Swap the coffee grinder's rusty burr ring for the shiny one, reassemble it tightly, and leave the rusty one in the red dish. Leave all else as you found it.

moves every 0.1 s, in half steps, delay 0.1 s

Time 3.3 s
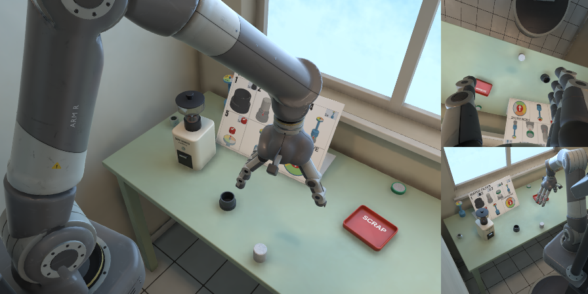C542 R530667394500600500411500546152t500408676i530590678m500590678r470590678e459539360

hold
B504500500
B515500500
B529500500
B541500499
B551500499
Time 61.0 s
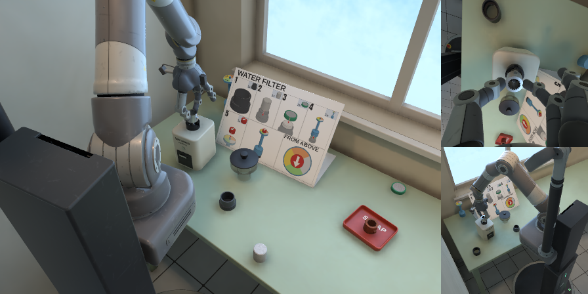C542 R470695506500600500546500589032t500471675i530594676m500526678r470600675e452553442

R497516503
R499518503
R500516500
hold
hold
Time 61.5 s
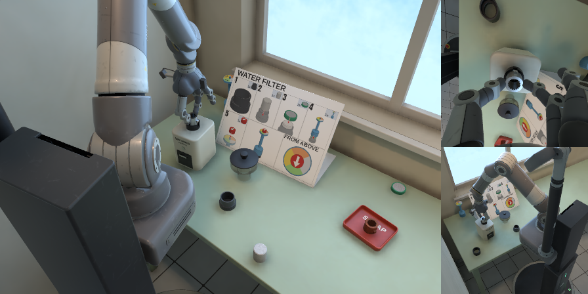C542 R469699507500600500546501589032t500471675i530594676m500526678r470599675e452555445

R500498500
hold
R500500500
R500506500
R500514500
R502516499
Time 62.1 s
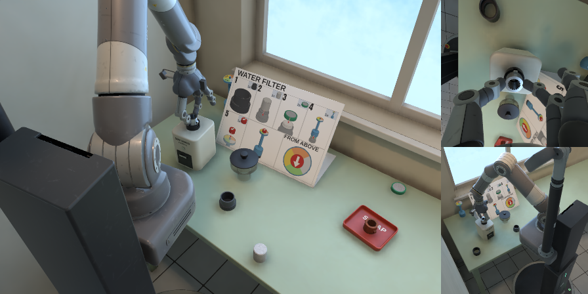C542 R469701507500600500546500589032t500471675i530594676m500526678r470600675e453555446

R502514499
R499508498
hold
hold
Rt500506498m500492498
Rt500502500m500497500
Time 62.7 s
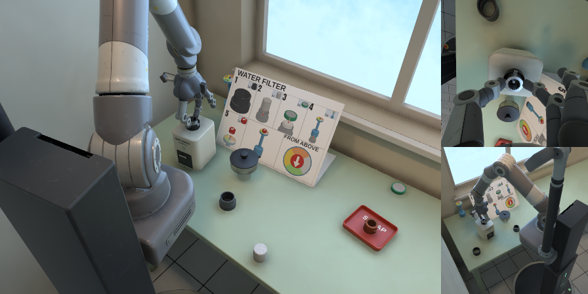C542 R469703507500600500546500589032t500471675i530594676m500526677r470599675e453557447

Rt500499500m500501500
Rt500498500m500502500
Rt500497500m500503500
Rt500496500m500504500
Rt500487500i500514493m500514500r500512493
Rt500484500i500517491m500517500r500515491
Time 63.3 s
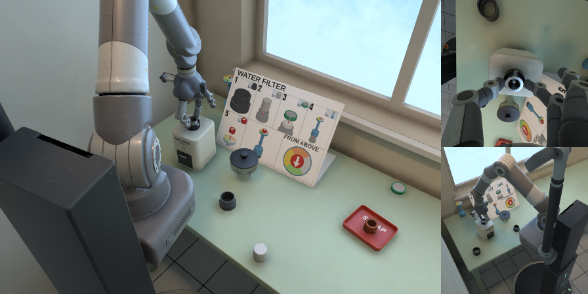C542 R469703507500600500546500589039t500468676i530594676m500529678r470599675e453557447

Ri500521488r500514491
Ri500515490r500510493
Ri500512491r500506495
Ri500509493
R500498500r500505496
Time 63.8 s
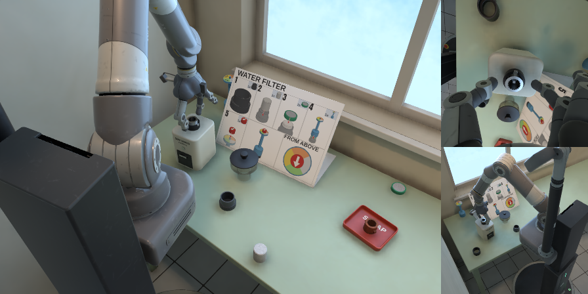C542 R469703507500600500546500589070t500453676i530618662m500546678r470615665e453557447

R496482500500496500500i500504497r500505496
R482468499500486500500
R447474499500456500500r500505496
R412488499500424500500r500505495
R393496500500408500500
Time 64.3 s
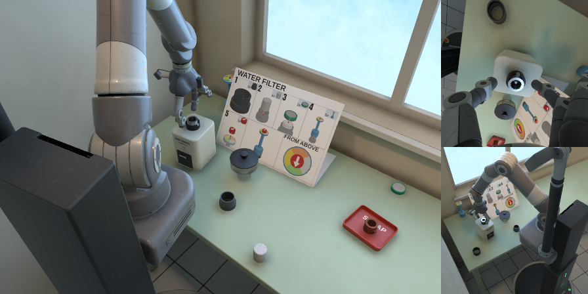C542 R464698506500600500530500595071t500452676i530625657m500546678r470620661e452554444

R389500500500404500500r500504496
R386512499500404500500
R391532499500408500500
R406562499500420500500
R426588499500436500500
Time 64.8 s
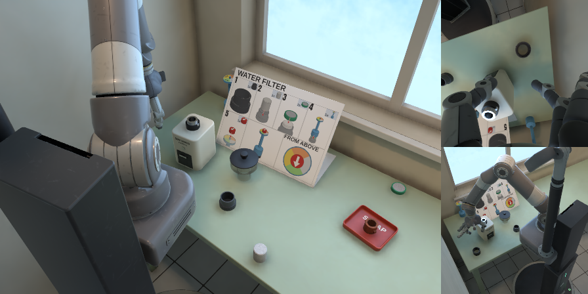C542 R433701506500600500443500582071t500452676i530625657m500546678r470621661e445555446

R454602498501460502500r500505496
R476598500501480502500
R491576499501492502500
R497550499r500501499
R502524499
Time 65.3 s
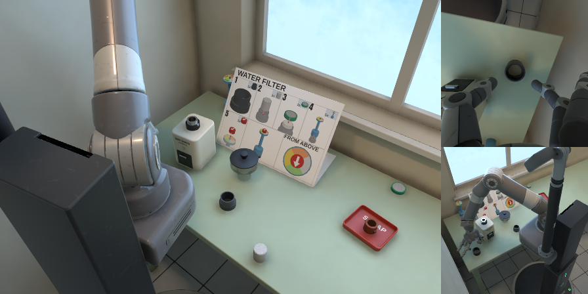C542 R421726507500600499417501556071t500452676i530625657m500546678r470625657e440572460

hold
hold
R499498498500500500500
R499502498
R500516500
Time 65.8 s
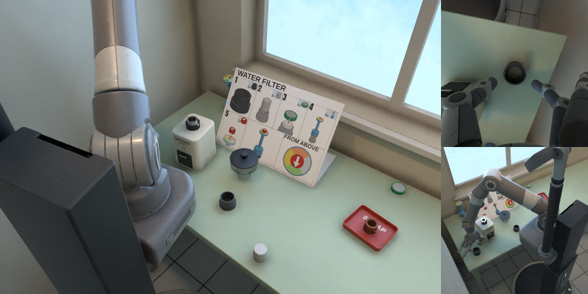C542 R421729506500600500417500556071t500452676i530625657m500546678r470625657e439574461

R500532500
R500542500
R500544500
R501540497
R502530499
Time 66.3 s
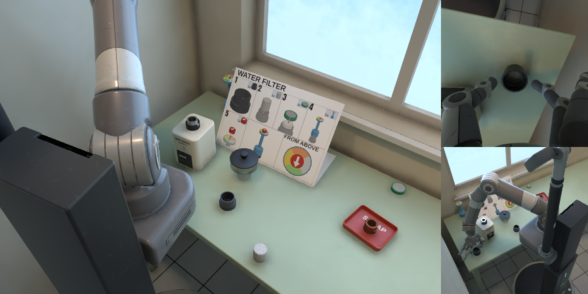C542 R420738506500600499417500556071t500452676i530625657m500546678r470625657e438581465

R500516500
R500504500
hold
hold
Rt500504500m500496500
Rt500505500m500495500
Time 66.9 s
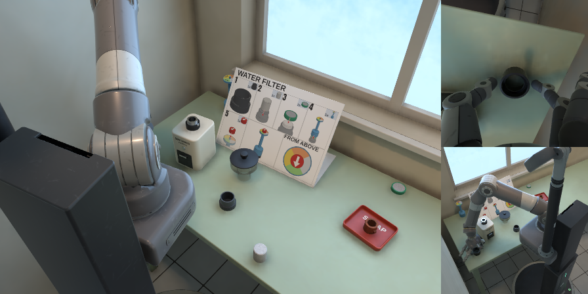C542 R421742506500600500417500556071t500452676i530625657m500546678r470625657e437584466

hold
Rt500505500m500495500
Rt500505500m500495500
Rt500505500m500495500
Rt500505500m500495500
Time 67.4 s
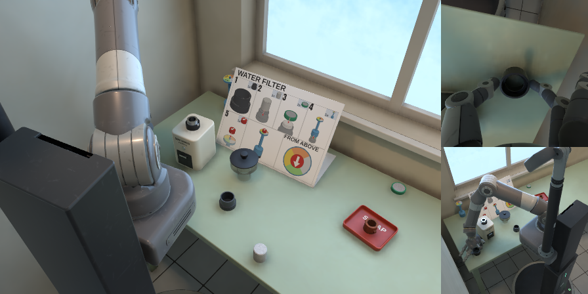C542 R421742506500600500417500556059t500458676i530625657m500540678r470625657e437584466

Rt500501500m500499500
Rt500506499i500498502m500490498r500497502
Rt500511498i500494505m500481496r500494505
Rt500516496i500491508m500475493r500493506
R500498500i500491507m500477494r500492506
R500494500t500517496i500492506m500476494r500492506
R500490500i500492506r500492506
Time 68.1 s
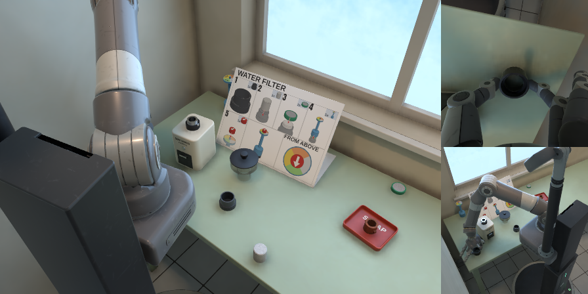C542 R421742506500600500417500556052t500460676i530617664m500536678r470618663e437584466

R502484499i500492505r500492505
R501476497i500492505m500476493r500492505
R499468498r500492505
R500464500i500494503r500492505
R500468500i500494503r500492505
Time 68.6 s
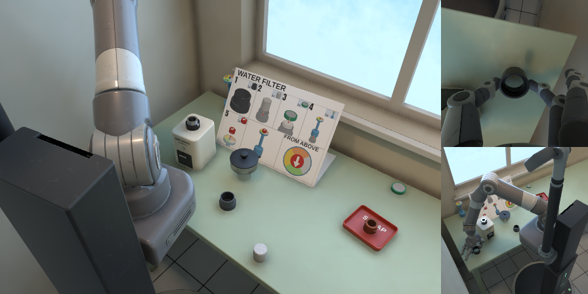C542 R420736506500600500417500556052t500461675i530606671m500536678r470606671e438579464

R501482502
R500494500i500494503r500497501
hold
R500500500
R500496500i500497501r500498501
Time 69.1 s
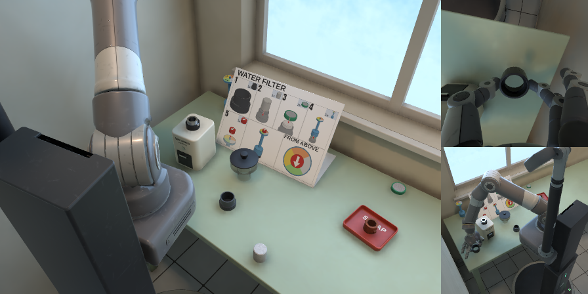C542 R421732506500600500417500556052t500461675i530598675m500536678r470597675e439576462

R500480500
R500460500
R500432500
R502408499500498500500
R508394499500494500500
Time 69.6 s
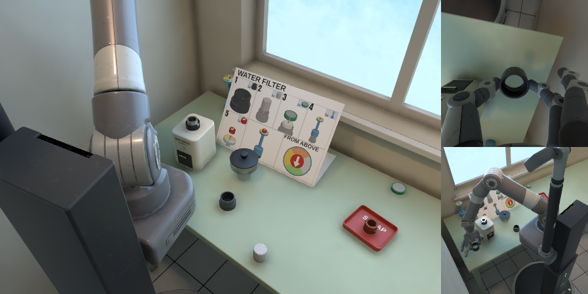C542 R420723506500600500417500556052t500461675i530595676m500536678r470596676e440570458

R519392498500486500500e526436443
R546406500497462499500e543446449
R572424501497440499500e563460460
R592454502498426501500e572476471
R598480501498420501500e573492484
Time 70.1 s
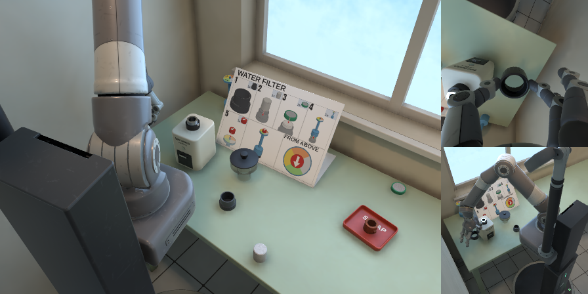C542 R430696506500600500405500531052t500461675i530595676m500536678r470596676e451553443

R598494501499418498500e574500490
R598498501499418498500e572504491
R596500500500422500500e569508488
R591500500500426500500e564508488
R574500499500438500500
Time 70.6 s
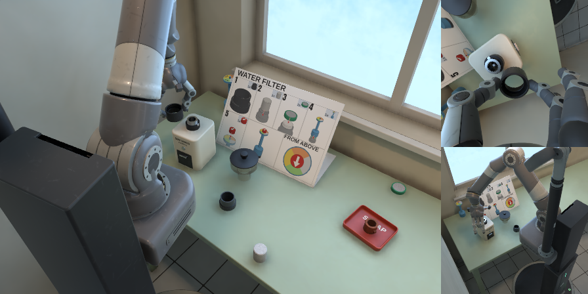C542 R457693506500600500411500454052t500461675i530595676m500536678r470596676e472553439

R548502501500458500500
R527500502499478498500
R509498501499492498500
hold
hold
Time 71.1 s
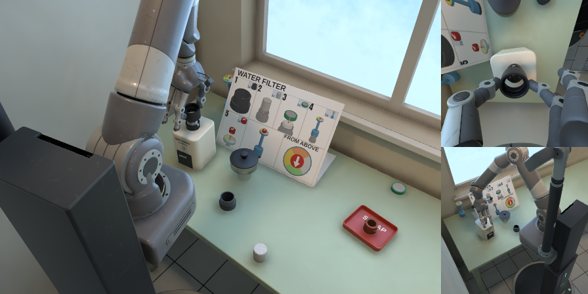C542 R469693506500600500433500426052t500461675i530595676m500536678r470596676e480554437

R500502500
R500514500
R500524500
R500526500
R500522500
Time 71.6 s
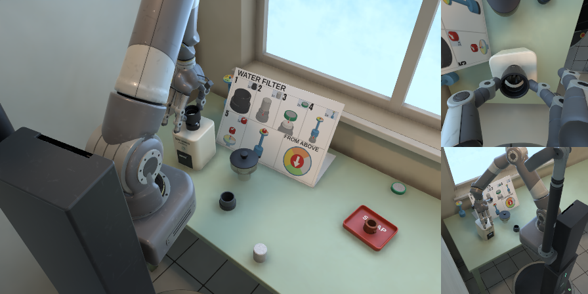C542 R469696506500600499432500426052t500461675i530595676m500536678r470596676e481556439

R499518498
R499514498
R500508500
hold
hold
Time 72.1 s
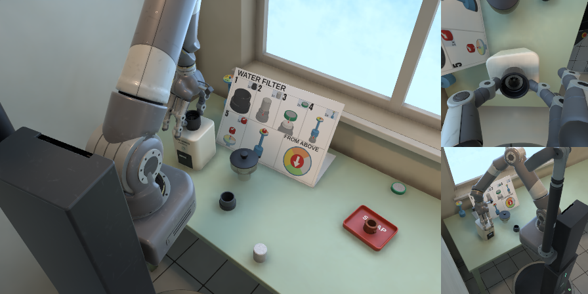C542 R469701506500600500432500426052t500461675i530595676m500536678r470596676e481558442

R500508500
R500516500500504500500
R500512500500522500500
R500504500500546500500
R500502500502574499500
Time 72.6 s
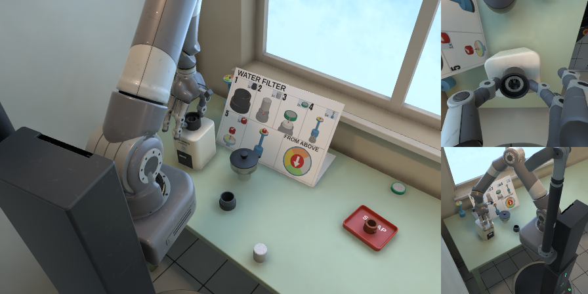C542 R469703506500600499427500432052t500461675i530595676m500536678r470596676e481559443

R500502500500596500500
R500502500500604500500
R500502500500604500500
R500502500500604500500
R500502500500604500500
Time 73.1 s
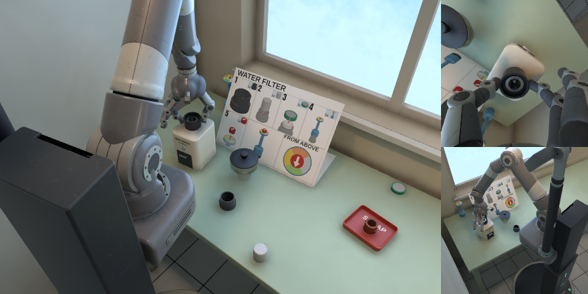C542 R469703506500600500401500513052t500461675i530595676m500536678r470596676e472557444

R500502500500604500500
R500502500500602500500e455498506
R500502500500602500500
R500502500500604500500
R500502500500604500500
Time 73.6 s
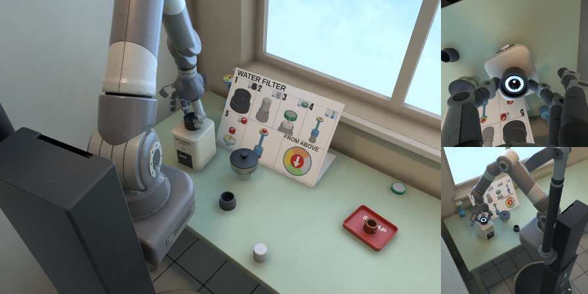C542 R469703506500600500458500591052t500461675i530595676m500536678r470596676e461556446

R500502500500602500500
R500502500500602500500
R500502500500604500500
R500502500500604500500
R500502500500604500500
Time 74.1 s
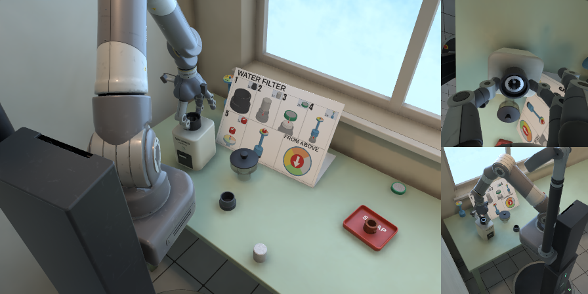C542 R469703506500600500555500583052t500461675i530595676m500536678r470596676e450557447

R500502500500604500500
R500502500500602500500
R500502500500602500500
R500502500500602500500
R500502500498604501500
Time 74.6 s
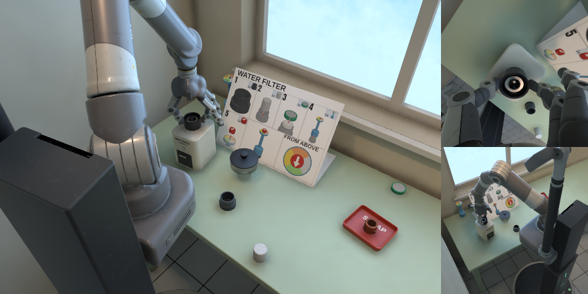C542 R469704506500600501600500497052t500461675i530595676m500536678r470596676e438560449

R500502500498604501500e445524509
R500502500500602500500
R500502500499602498500
R500502500500604500500
R500502500500604500500
